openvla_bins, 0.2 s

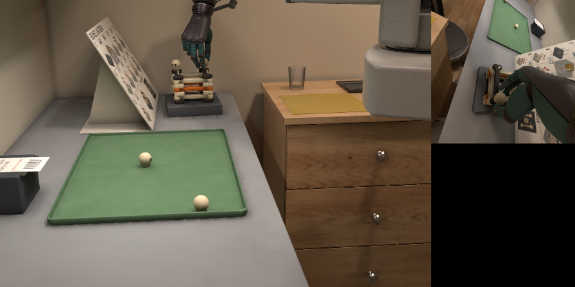R -36 -251 1685, 9 85 52, -37 51 -77, 34, tips 15 23 122, 24 72 123, 7 72 123, -9 31 78, -18 32 70. Base. Camera 431, -2 -95 -31

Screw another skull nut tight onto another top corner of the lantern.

128 128 128 127 42 100 92 128 128 128 128 128 128 128 128 128 128 128 128 128 128 128 128 128 128
